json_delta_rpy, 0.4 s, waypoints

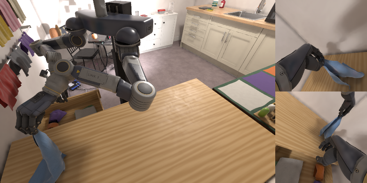R 390 -32 933, 11 13 -98, 64 75 17, 29, tips 15 25 125, 21 69 125, 4 69 125, -13 70 122, -28 72 109. L 589 159 1055, 44 3 -90, -89 -7 -45, 0, tips 15 -43 122, 21 -56 124, 4 -58 124, -13 -56 122, -27 -58 109. Base. Camera 578 621 1449, -60 -44 -67, -57 82 -3

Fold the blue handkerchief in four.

{"right": {"position": {"x": -0.1, "y": -0.3, "z": 0.1}, "thumb": {"thumb_x": 0.1, "thumb_y": -0.1, "thumb_z": 0.0}, "index": {"index_x": 0.0, "index_y": 0.1, "index_z": 0.0}, "middle": {"middle_x": 0.0, "middle_y": 0.1, "middle_z": 0.0}, "ring": {"ring_x": 0.0, "ring_y": 0.1, "ring_z": 0.0}, "little": {"little_x": 0.1, "little_y": -0.2, "little_z": 0.0}}, "left": {"position": {"x": -9.4, "y": -18.9, "z": 45.1}, "rotation": {"roll": -0.6, "pitch": -3.1, "yaw": -9.5}, "thumb": {"thumb_x": 0.7, "thumb_y": -2.2, "thumb_z": -0.8}, "index": {"index_x": -0.1, "index_y": 1.8, "index_z": -0.6}, "middle": {"middle_x": 0.0, "middle_y": -0.7, "middle_z": 0.1}, "ring": {"ring_x": 0.0, "ring_y": 0.1, "ring_z": 0.0}, "little": {"little_x": 0.1, "little_y": 0.0, "little_z": 0.0}}, "base": {"forward": -0.2, "left": 0.0, "turn_left": 0.0}}
